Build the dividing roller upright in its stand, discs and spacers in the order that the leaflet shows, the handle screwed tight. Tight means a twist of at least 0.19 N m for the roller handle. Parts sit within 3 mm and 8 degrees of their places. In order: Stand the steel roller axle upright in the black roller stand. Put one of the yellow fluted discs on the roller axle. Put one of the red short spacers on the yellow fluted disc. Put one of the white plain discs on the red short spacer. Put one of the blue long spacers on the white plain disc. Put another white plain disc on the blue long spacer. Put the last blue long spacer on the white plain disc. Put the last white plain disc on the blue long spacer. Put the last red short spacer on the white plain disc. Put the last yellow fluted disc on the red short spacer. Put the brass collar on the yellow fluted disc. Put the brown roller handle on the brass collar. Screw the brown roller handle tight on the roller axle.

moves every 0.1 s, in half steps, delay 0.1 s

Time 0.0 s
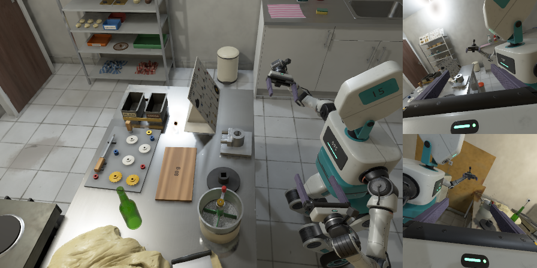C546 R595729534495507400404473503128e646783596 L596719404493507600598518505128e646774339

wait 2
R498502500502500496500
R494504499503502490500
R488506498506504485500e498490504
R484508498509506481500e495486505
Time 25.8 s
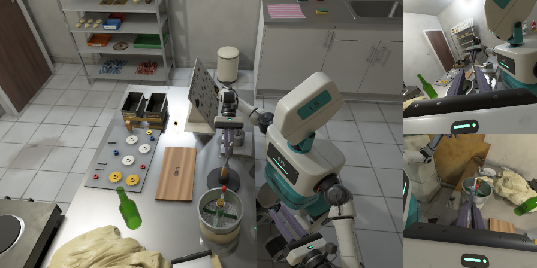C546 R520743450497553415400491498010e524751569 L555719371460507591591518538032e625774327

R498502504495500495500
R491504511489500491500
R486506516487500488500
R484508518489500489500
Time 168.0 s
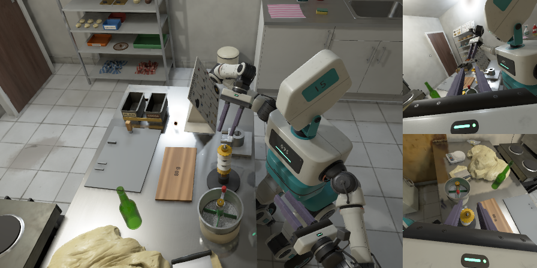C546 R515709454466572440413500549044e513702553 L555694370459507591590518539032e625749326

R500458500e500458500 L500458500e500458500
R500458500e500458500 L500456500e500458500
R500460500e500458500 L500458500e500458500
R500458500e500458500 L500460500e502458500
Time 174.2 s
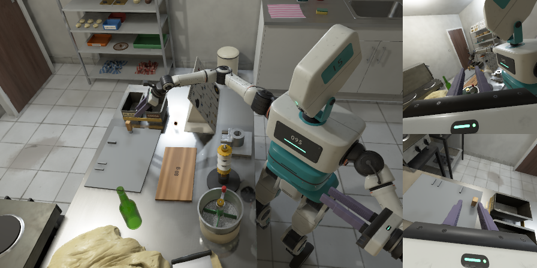C546 R398756539430571500500500600047e519712561 L580674359437507577577518562032e660728335

R449568520500534502500
R454564516500534500500
R458556511500530500500
R471540506500520502500
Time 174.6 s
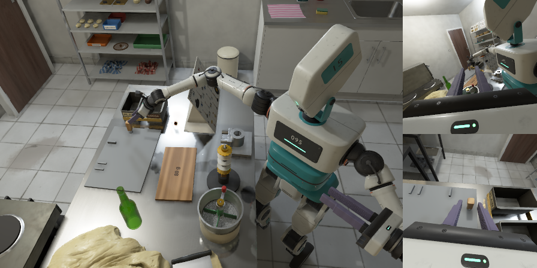C546 R387771543432571517525500597047e506706551 L580674359436507577577518562032e660728335

R483522504500512502500
R494510503
R496504499500504500500
R498502500
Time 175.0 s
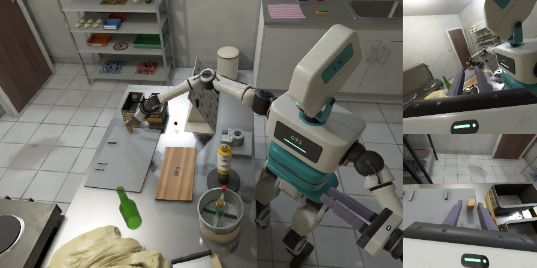C546 R384775544433571523532500595047e499705544 L580674359437507577577518562032e660728335

hold
hold
hold
R496508501
R491518505
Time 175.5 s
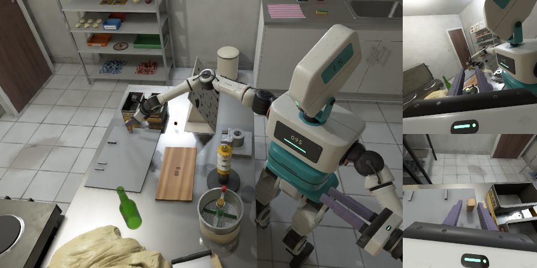C546 R384776544433571523533500594047e499705544 L580674359437507577577518562032e660728335

R483532510500502500500
R476546513500504500500
R472552513502506500500
R474550511
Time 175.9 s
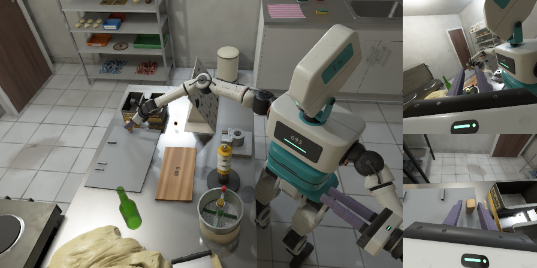C546 R379784546434571525535500594047e494707537 L580674359437507577577518562032e660728335

R481536510500502500500
R489522509500502500500
R496510503500502500500
hold
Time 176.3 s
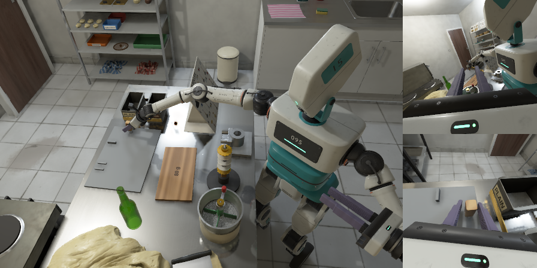C546 R376791548434571526537500593047e490713527 L580674359437507577577518562032e660728335

hold
R500500500500500500460
R498500500500500500460
R498500500500500500460
R500500498500500500463
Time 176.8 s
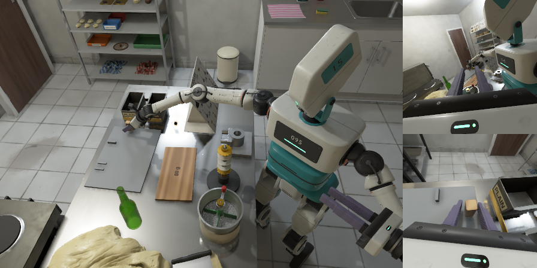C546 R376791548434571527537500593037e489714526 L580674359437507577577518562032e660728335

hold
hold
R500498500
R500486500500496500500
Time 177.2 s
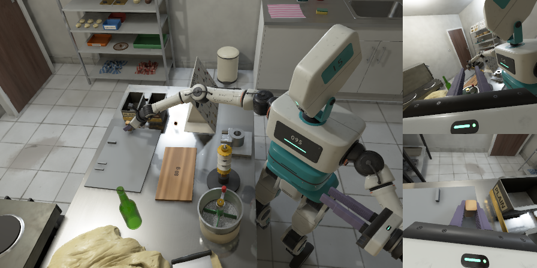C546 R376791548434570527537500593027e489714526 L580674359437507577577518562032e660728335

R500468498500490500500
R505440493500482500500
R512418485500474500500
R527412477498468500500
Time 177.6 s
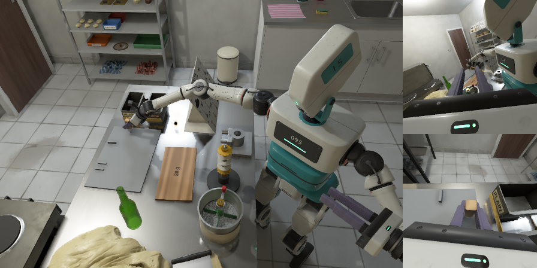C546 R376784547433570522530499595027e492709532 L580674359437507577577518562032e660728335

R542416469498464500500
R553426461500460500500
R558434455500460500500
R563440452500462500500
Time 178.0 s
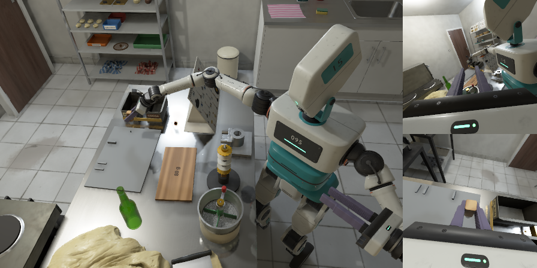C546 R384766541429571504505500600026e505706551 L580674359437507577577518562032e660728335

R569442450498462500500
R573446451498460500500e552522535
R575450449500460498500e547526526
R576454445500460498500
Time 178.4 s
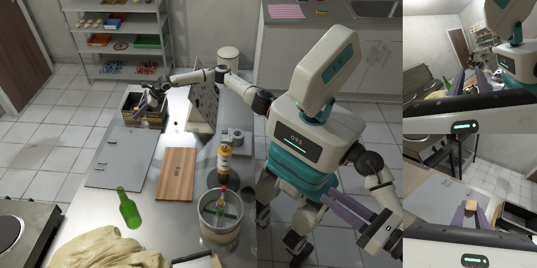C546 R399753531431570484477500597026e519710561 L580674359437507577577518562032e660728335

R578456443498460498500
R582456444498460498500
R584458444500460500500
R584460444500460500500e527516510
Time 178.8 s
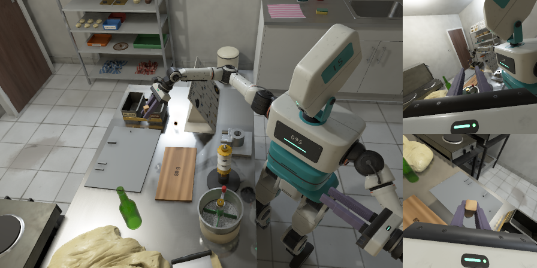C546 R416743519439571465450500586026e527714565 L580674359437507577577518562032e660728335

R584462444498460498500e516516504
R586462445499460496500e514512504
R588464445500460498500e512506504
R588466445500460498500e506508501
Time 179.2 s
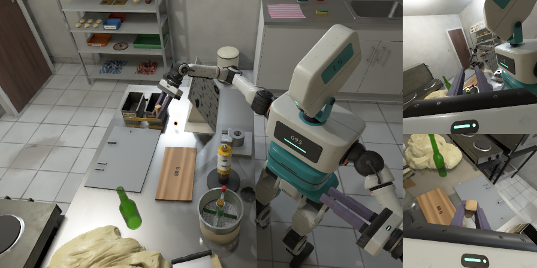C546 R435734508451570448427499568026e532717567 L580674359437507577577518562032e660728335

R588468445500460498500
R588470445500460498500
R590472445498460498500
R590474447498460498500e494506497
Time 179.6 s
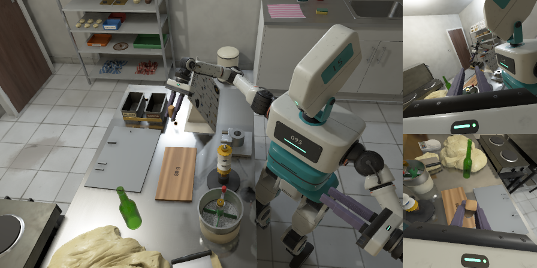C546 R454727497468571437411499545026e534718567 L580674359437507577577518562032e660728335

R590476447498462498500e489504494
R588478447500460498500e486498496
R589482449500460498500e486496496
R591484449500460498500e483498494
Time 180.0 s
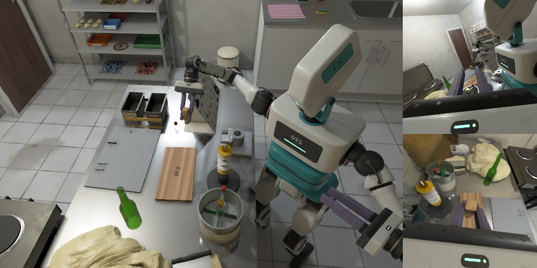C546 R473722486487571431402499518026e532719567 L580674359437507577577518562032e660728335

R589486449500460498500e479496493
R589490449500460498500e480492495
R589494451498460498500e481490493
R585498454498464498500e479492491
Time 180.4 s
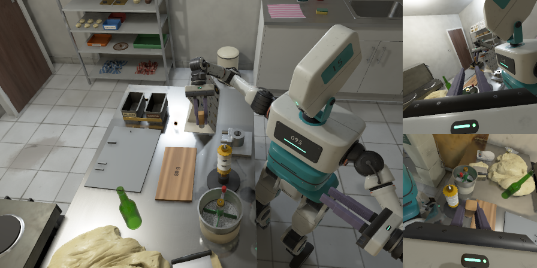C546 R493719475507571430401499489026e528718565 L580674359437507577577518562032e660728335

R576500459498468498500
R554502473500476498500
R532502484500484498500
R515500492
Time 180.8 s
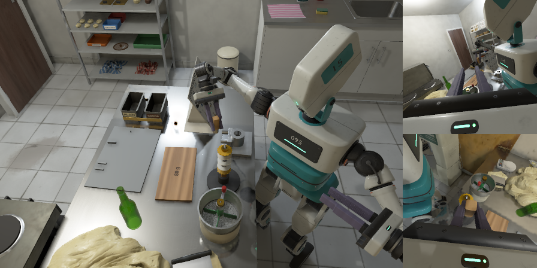C546 R509719467524571434406500466026e524716564 L580674359437507577577518562032e660728335

R506500497
R502500498500498500500
hold
R500498500
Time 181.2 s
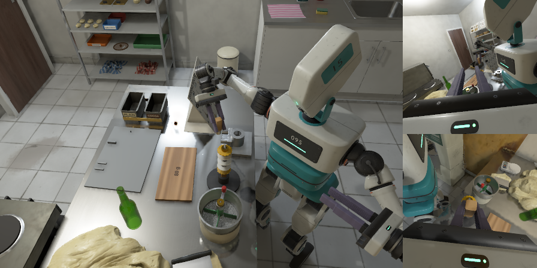C546 R511719466527571435407500462026e524715563 L580674359437507577577518562032e660728335

hold
hold
R500500500
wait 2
R506500489
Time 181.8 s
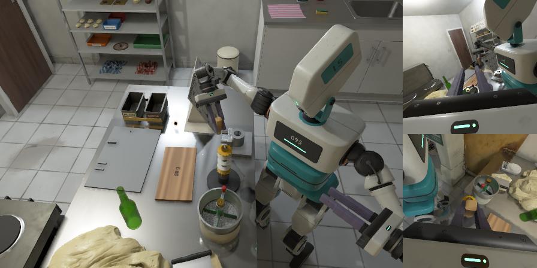C546 R511719466527571435407500462026e523715563 L580674359437507577577518562032e660728335

R511502475
R518502456
R522502440498500502500
R524502443
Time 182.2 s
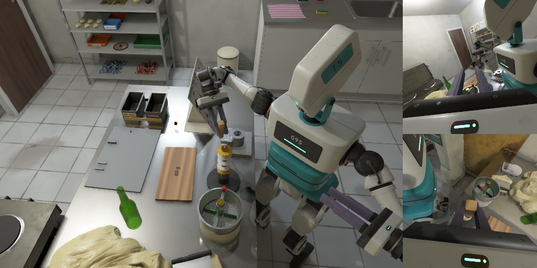C546 R514720459527571435408500462026e521713562 L580674359437507577577518562032e660728335

R518502454
R512506471
R506512487
R500512498
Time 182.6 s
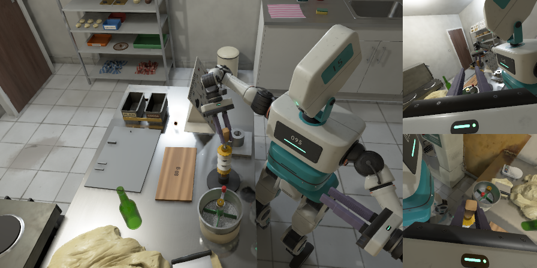C546 R518721451526571435408499462026e515709559 L580674359437507577577518562032e660728335

R500512500
R500512500
R500512500
hold
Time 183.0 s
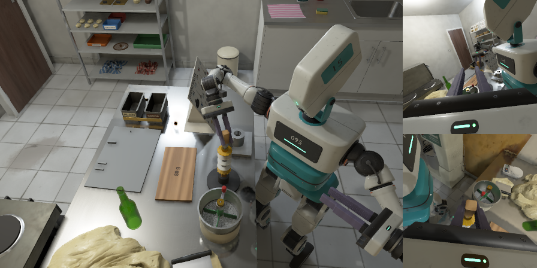C546 R518724450526571434407499462026e516710560 L580674359437507577577518562032e660728335

hold
hold
R500504500
R500508500
R500510500
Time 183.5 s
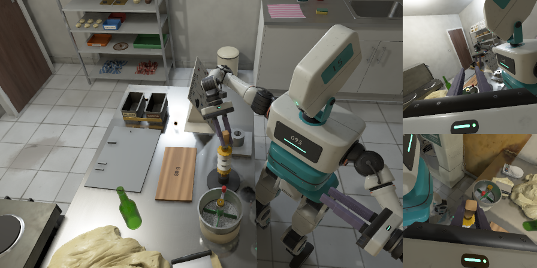C546 R518725450526571434408499462026e517710560 L580674359437507577577518562032e660728335

R500510500
hold
hold
hold
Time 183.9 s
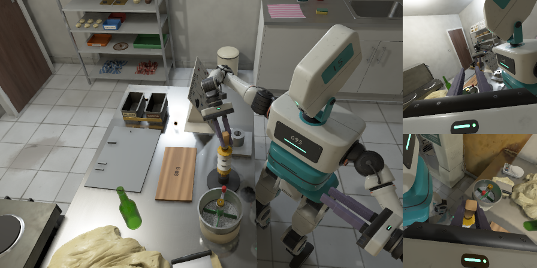C546 R518726450526571434407499462026e518710560 L580674359437507577577518562032e660728335

R500506500500500500517
hold
hold
hold
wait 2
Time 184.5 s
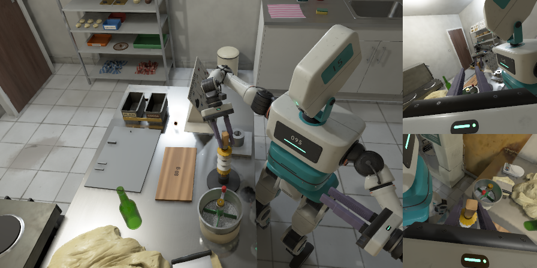C546 R518727450526571434407500462043e518710561 L580674359437507577577518562032e660728335

R500500502502500500500
R500500502508500503500
R498502502515500506500
R498502504523500509500
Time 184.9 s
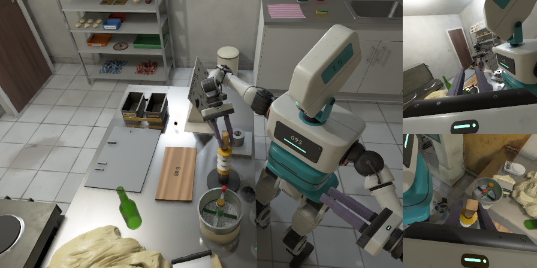C546 R518727451525574437407500462043e517709560 L580674359437507577577518562032e660728335

R497504508531500512500
R497504508535500513500
R495502507537500513500
R495502509536500515500
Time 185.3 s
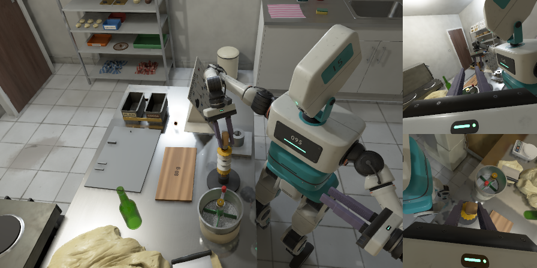C546 R517727452518588456407500462043e505702551 L580674359437507577577518562032e660728335

R497502510534500515500e456448438
R497500510534500515500e461446430
R497500510535500513500e465450429
R497500510533500512500
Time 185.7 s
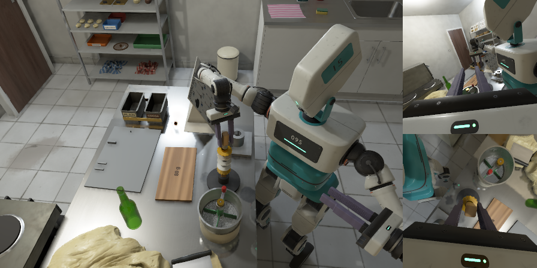C546 R516727454507598481408499462043e495692536 L580674359437507577577518562032e660728335

R495500507527500512500
R497500506519500507500
R499500504512500504500
hold
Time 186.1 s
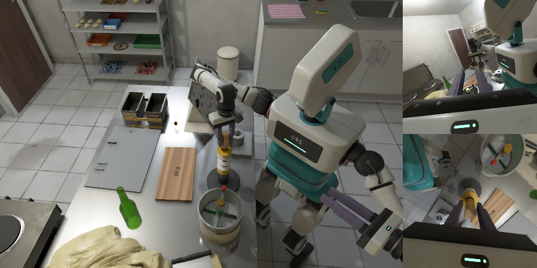C546 R516727456500600499407500462043e491684524 L580674359437507577577518562032e660728335

hold
R500500500500482500500
R500500500500460500500
R500500500500432500500
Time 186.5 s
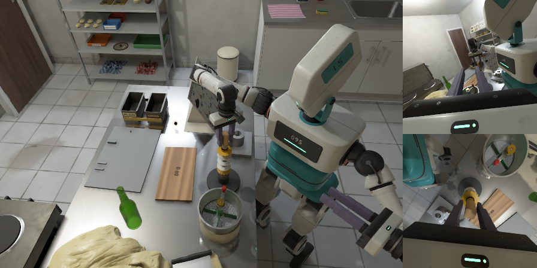C546 R516727456500600500411500453043e490684522 L580674359437507577577518562032e660728335

R500500500500408500500e498506500
R500500500500396500500
R500500500500394500500
R500500500500394500500
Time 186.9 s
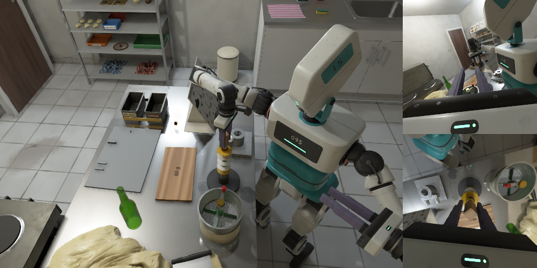C546 R516727456500600500462500408043e489685522 L580674359437507577577518562032e660728335

R500500500502394500500e495508495
R500500500502394500500
R500500500500394500500
R500500500500394500500
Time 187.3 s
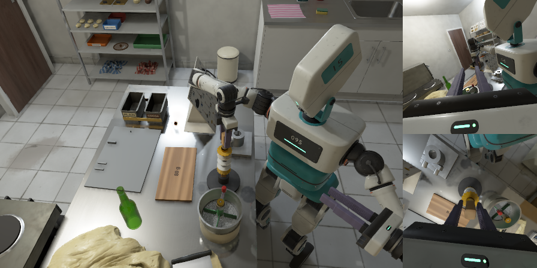C546 R516727456500600500540500408043e488688520 L580674359437507577577518562032e660728335

R500500500502394500500e500496500
R500500500502394500500
R500500500500394500500
R500502500500394500500e497510496
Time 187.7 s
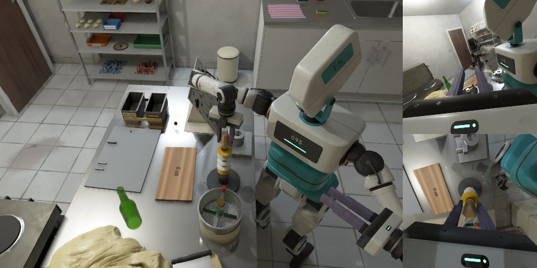C546 R516727456500600500594500465043e488689519 L580674359437507577577518562032e660728335

R500500500500398500500
R500500500500420500500
R500500500500448500500e494516487
R500500500500474500500
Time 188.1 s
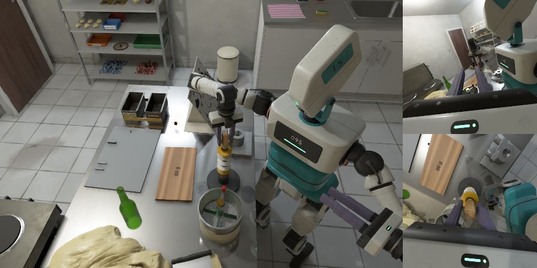C546 R516727456500600500595500531043e487691518 L580674359437507577577518562032e660728335

hold
hold
R500500500500500500460
R500500500500500500460
R500500500500500500460
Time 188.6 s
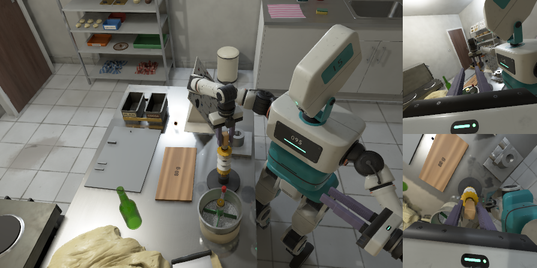C546 R516727456500600500593500538043e486693517 L580674359437507577577518562032e660728335

hold
R500500500500500500471
hold
R500500500500506500500
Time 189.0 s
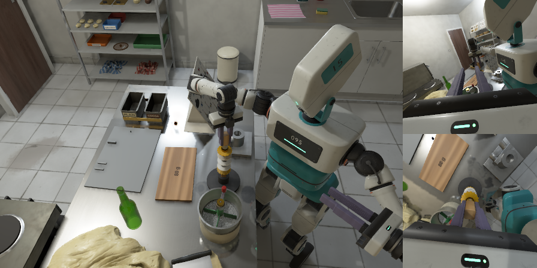C546 R516727456500600500593500538026e486693517 L580674359437507577577518562032e660728335

R500500500500532500500
R500500500500564500500
R500500500500588500500
R500500500500602500500e509478511
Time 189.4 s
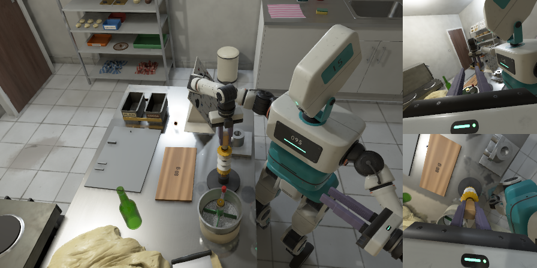C546 R516727456500600500599500514026e486692517 L580674359437507577577518562032e660728335

R500500500500610500500e512472518
R500500500500612500500
R500500500500610500500
R500500500500610500500e507484507
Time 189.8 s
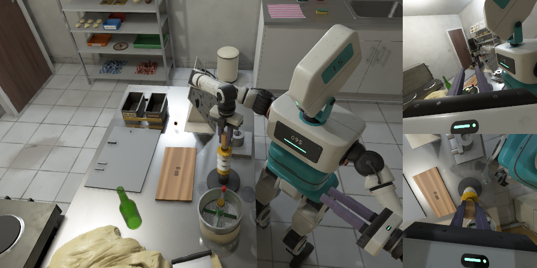C546 R516727456500600500579500438026e488688520 L580674359437507577577518562032e660728335

R500500500500610500500
R500500502500610500500
R498500500500610500500
R498500500500610500500e507486507
